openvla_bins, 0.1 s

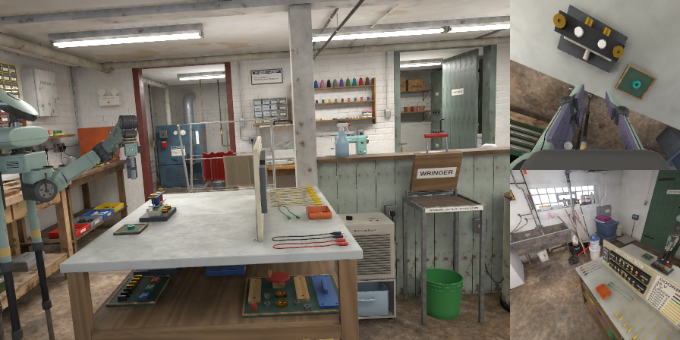R -569 23 1854, 5 99 13, 39 9 -92, 36. Base. Camera 1316, -6 -99 -13

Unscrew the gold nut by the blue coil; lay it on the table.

132 127 132 128 125 127 76 128 128 128
